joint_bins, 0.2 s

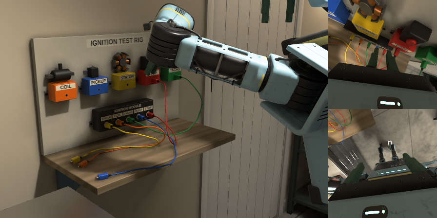R joints 150 6 -73 84 -49 111 -88, 297 20 1355, 0 0 -100, 0 -100 0, 110. L joints 132 49 -98 97 76 -84 68, 596 314 1173, 51 18 -84, 36 -93 2, 22. Torso joints 467. Camera -470 1021 1383, 78 -56 -26, -58 -81 0

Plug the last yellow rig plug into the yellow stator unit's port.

128 128 128 129 128 128 129 255 130 140 128 129 126 112 140 52 128
